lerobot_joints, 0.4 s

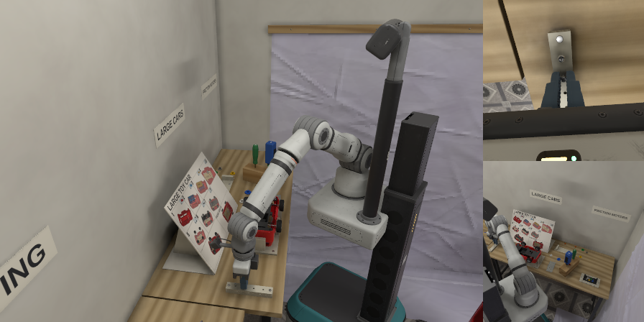R joints -85 53 75 0 52 55, 119 661 37, 0 0 -100, 50 -87 0, 8. Torso joints 482. Camera -390 1251 867, 58 -68 -45, -76 -64 -2
{"j1.pos": -84.7, "j2.pos": 53.0, "j3.pos": 75.2, "j4.pos": 0.2, "j5.pos": 51.5, "j6.pos": 54.5, "grip.pos": 7, "t1.pos": 481.7}

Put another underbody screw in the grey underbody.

{"j1.pos": -84.7, "j2.pos": 50.1, "j3.pos": 74.9, "j4.pos": 0.2, "j5.pos": 54.7, "j6.pos": 54.5, "grip.pos": 5, "t1.pos": 481.8}
